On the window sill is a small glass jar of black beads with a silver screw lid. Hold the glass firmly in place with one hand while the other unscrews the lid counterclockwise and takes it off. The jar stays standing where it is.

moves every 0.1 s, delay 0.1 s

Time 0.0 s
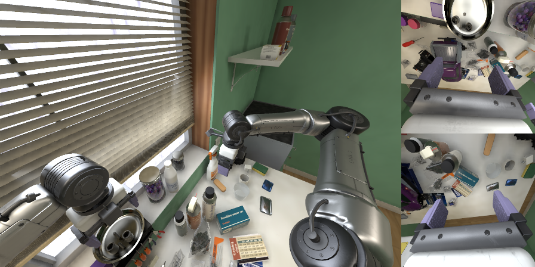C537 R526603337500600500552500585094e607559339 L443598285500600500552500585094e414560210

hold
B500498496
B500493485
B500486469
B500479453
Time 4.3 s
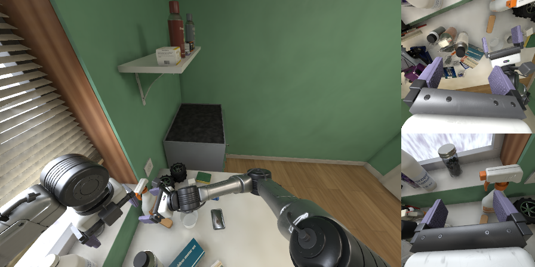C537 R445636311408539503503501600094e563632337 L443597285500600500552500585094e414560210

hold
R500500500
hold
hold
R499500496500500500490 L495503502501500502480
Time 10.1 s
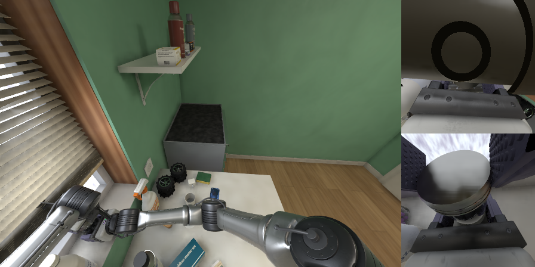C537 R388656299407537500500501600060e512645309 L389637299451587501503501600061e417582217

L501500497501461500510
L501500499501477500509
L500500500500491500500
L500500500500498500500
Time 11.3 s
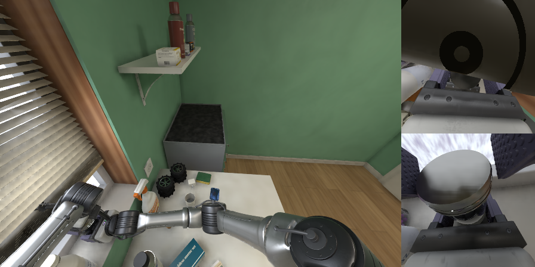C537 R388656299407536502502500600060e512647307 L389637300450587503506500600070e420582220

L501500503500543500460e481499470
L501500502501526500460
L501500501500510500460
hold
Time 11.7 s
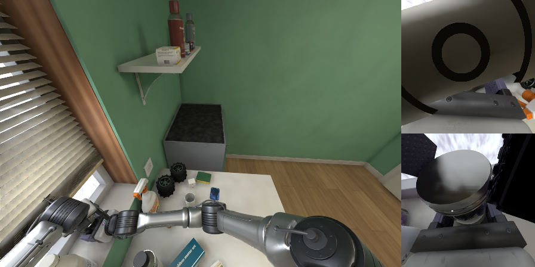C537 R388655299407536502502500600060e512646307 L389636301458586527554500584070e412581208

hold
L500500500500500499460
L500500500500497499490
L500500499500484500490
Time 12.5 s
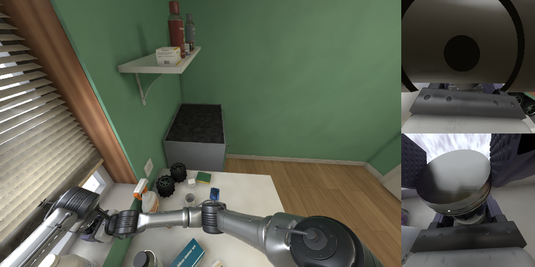C537 R388656299407536502502501600060e513646307 L389636299450587504509501600061e417582216

L501500497501456500510
L502500498501473500509
L501500499501489500500
hold
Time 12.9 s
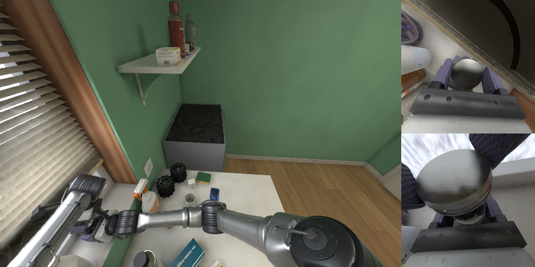C537 R388656299407536502502501600060e512646307 L389636298454586479459501591061e428584229

hold
hold
L500500500500502500500
L499500502500516500500
L499500503500532500500e476492475
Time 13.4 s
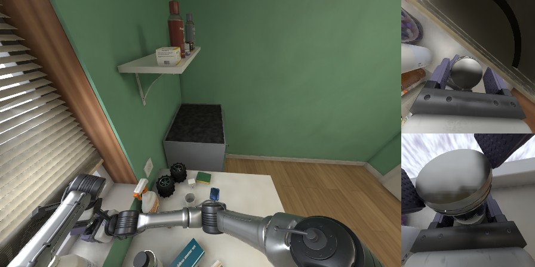C537 R388656299407536502502500600060e512647307 L389636298454587480459500591070e428585229

L498500503500545500500
L500500504500551500500
L500500504500550499500e474497462
L501499503500543499460e481496471
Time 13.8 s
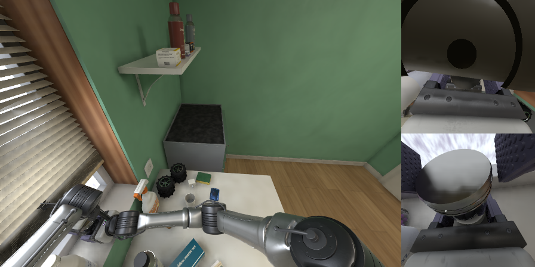C537 R388656299407536502502500600060e513647307 L389637300451587507516500599070e417583216

L501500502501526500460
L501499501501510500460
hold
L500500501500500500460
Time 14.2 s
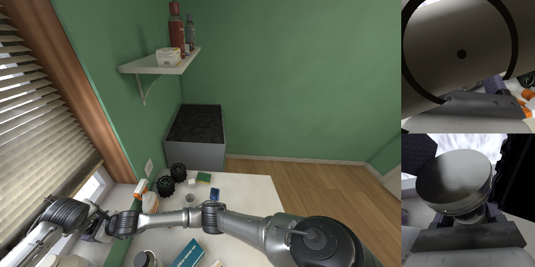C537 R388656299407536502502500600060e512647307 L389637301458587527554500584065e412582208

L500500501500500500490
L500500501500500500490
L500500500500500500490
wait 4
L500500499500484500500
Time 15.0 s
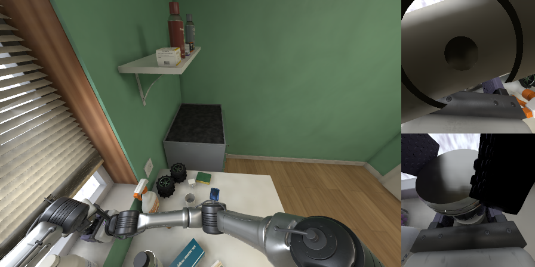C537 R388656299407536502502501600060e513647307 L389637301458587527554500584062e412582208

L499500498500466500500
L499500498500453500500e522501533
L500500497501447500500
L500500496501449500500
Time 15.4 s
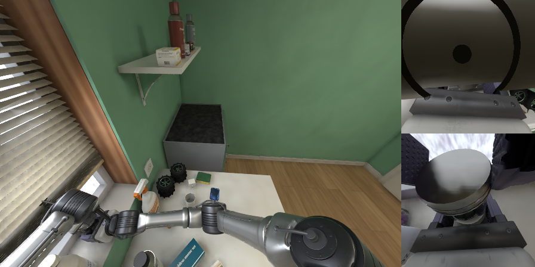C537 R388656299407536502502501600060e512647307 L389637300451587508518501598062e417582216

L501500497501456500510
L501500498501473500508
L501500500501489500500
hold
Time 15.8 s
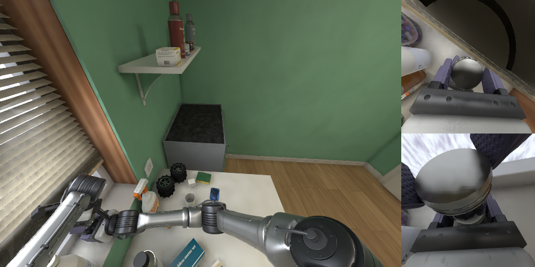C537 R388656299407536502502501600060e512646307 L389636298454587480460500592063e428585229

L500500500500502499500
L500500501500516500500
L499500502500532500500e475491475
L498500503500545500500
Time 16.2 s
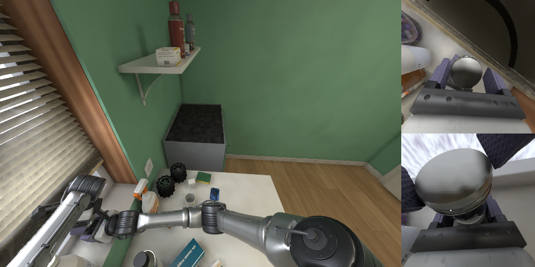C537 R388656299407536502502500600060e512647307 L389636299452587486472500596070e423583224

L499500504500552500500
L501500504500550500500
L501500503500543500460e481498470
L501500502500526500460
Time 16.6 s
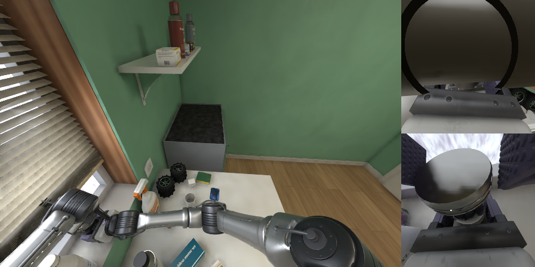C537 R388656299407536502502500600060e512647307 L389636300454587520540500591070e413582210

L500500500500510500460
L501499501501501499460
L501499501501499499490
L500499501500499499490
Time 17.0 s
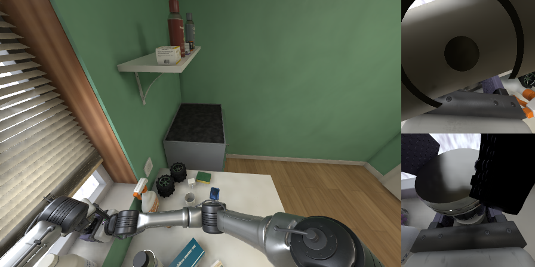C537 R389655299407537502502500600060e512646307 L389636300458587527554500584061e412581208

L500499501500497500490
L500499500501484500500
L499499498501468499500
L499499497501454499500e520500530
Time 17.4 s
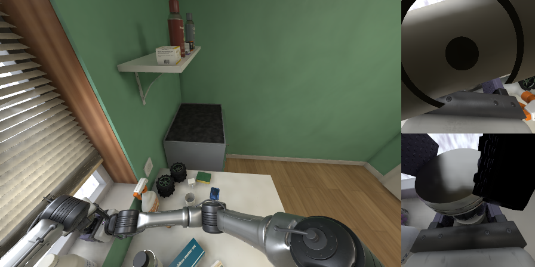C537 R388655299407536502502500600060e512646307 L389636300455587523547501588061e413581210

L500499497501447499500
L501499497501449500500
L502499497501456500510
L501499498501473500509
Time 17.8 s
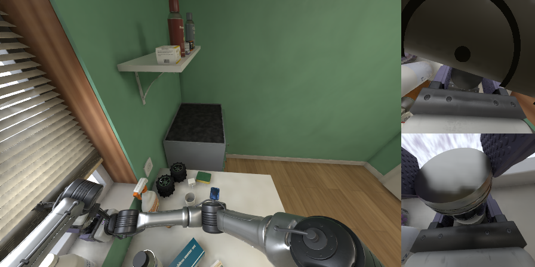C537 R388655299407537502502501600060e512646307 L389635299451587490481501598061e423582224

hold
hold
L500499500501499500500
L500500500
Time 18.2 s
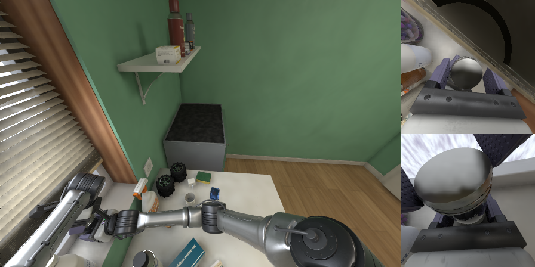C537 R388655299407536502502500600060e512646307 L389635298455587479459501591071e428583229

L500500500500502500500
L499500501500516500500e487494487
L499500502500532500500
L498500503500545500500
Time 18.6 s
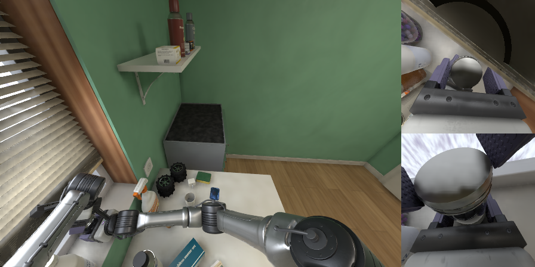C537 R388655299407536502502500600060e512646307 L389635299453587483466500594070e426583227

L500502504500552500500e470495462
L501500504501551500500e474494465
L501500503500543500460
L501500502500526500460
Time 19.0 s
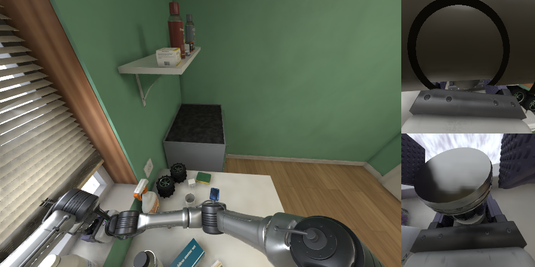C537 R388657299407536502502500600060e513647307 L389637300453587516533500594070e414582212

L501500501500510499460
hold
L500500501500500500460
L501500501500500500490
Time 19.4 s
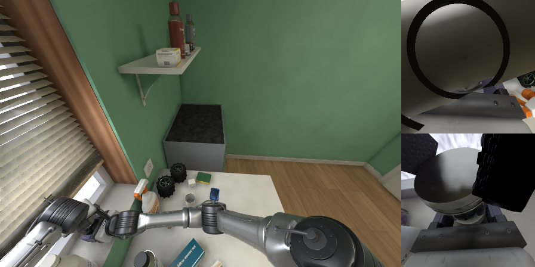C537 R388656299407536502502500600060e513647307 L389637300458587527554500584062e412582208

L500500500501497500490
L499500499501483500490
L499500498500468500500
L499500498500454500500e521503531
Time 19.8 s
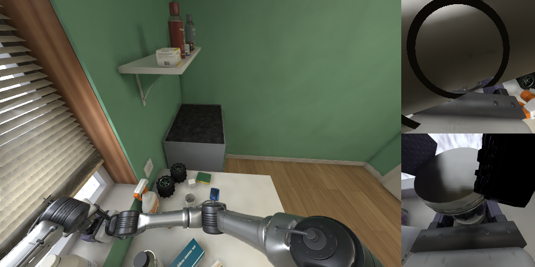C537 R388656299407536502502500600060e513647307 L389637300456587523547500588062e413582209

L500500497501448500500
L500500497501449500500
L501500497501456500500e532504536
L501498498501472500500
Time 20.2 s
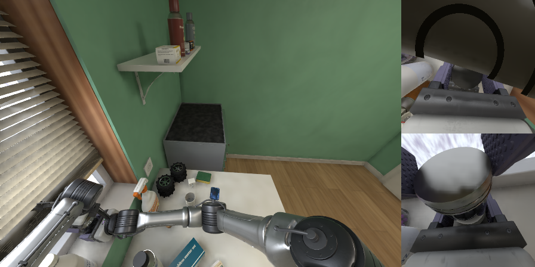C537 R388654299407536502502501600060e512646307 L389635299451587490482501598062e423582223

L501496499
hold
hold
hold
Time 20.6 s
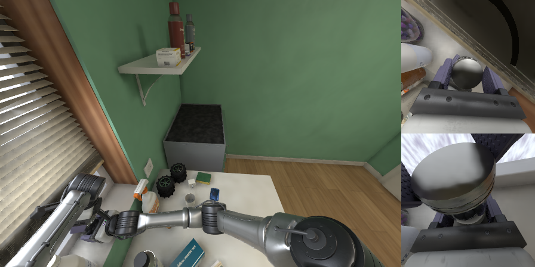C537 R388656299407536502502500600060e513647307 L389636298455587479458500591062e428584229

hold
L500498500
L500496500
L501493499
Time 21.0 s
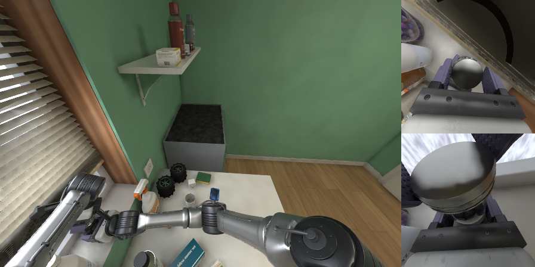C537 R388656299407536502502500600060e513647307 L389635298455587479458500591062e428584229

L504490498
L508486496
L513483494
L522481490
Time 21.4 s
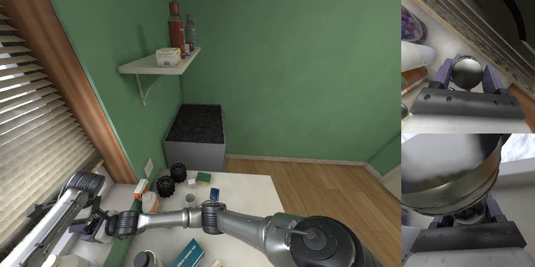C537 R388656299407536502502500600060e513647307 L391631298455587480459500591062e426581227

L530480487
L538481483e485487483
Re500502500 L544484480e488486485
L548487478e492477489
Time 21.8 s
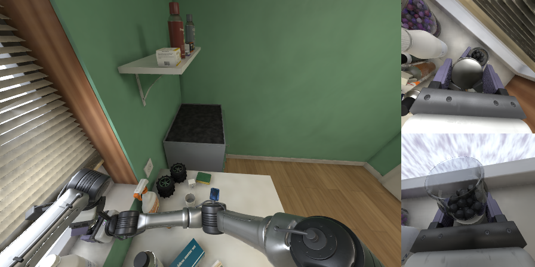C537 R388656299407536502502500600060e513647307 L402623293454587480459499591062e420576221

L550492478e497469493
L552497478e502467498
L552502478e504476501
L552507479e508480506
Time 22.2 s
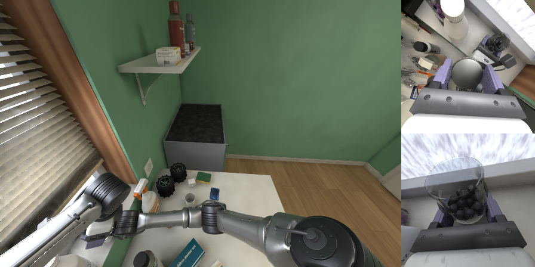C537 R388656299407536502502500600060e512647307 L423619284454587480459499591062e418565217

L551512482499502499500e509488509
L549519485500508499500e509498511
L547525487500514499500e508508512
L545530491500518500500
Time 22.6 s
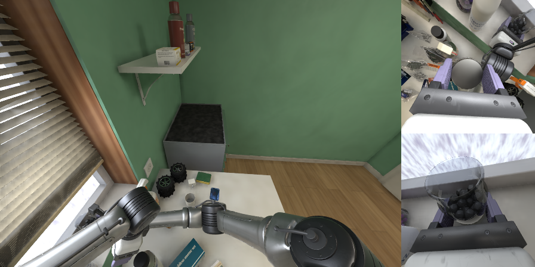C537 R388656299407536502502500600060e512647307 L444623276454587482463500593062e421560220

L542533494500521500500
L539538498500522500500
L535542500499522500500e514531518
L533548503500522499500
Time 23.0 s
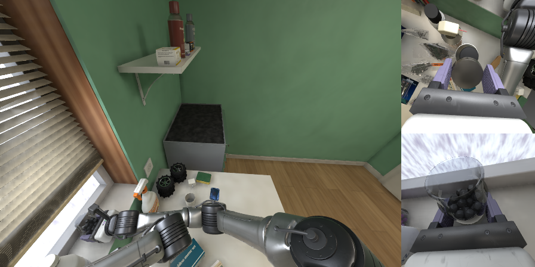C537 R388656299407536502502500600060e512647307 L461636274449586496491500600062e426566227

L531552505500523498500
L524560506500522498500e510551507
L497500500501500500500
L498500499
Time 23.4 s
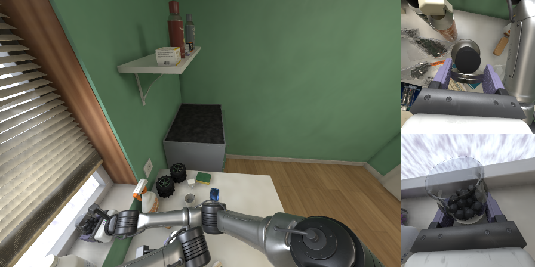C536 R388656299407536502502500600060e512647307 L470644275450586504510501600061e430572232

hold
hold
hold
hold
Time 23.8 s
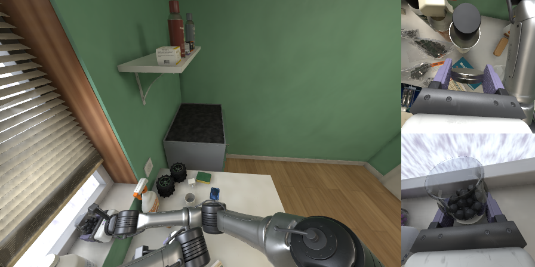C537 R388655299407536502502500600060e512646307 L470643275449586505510500599061e430572232

hold
hold
hold
hold
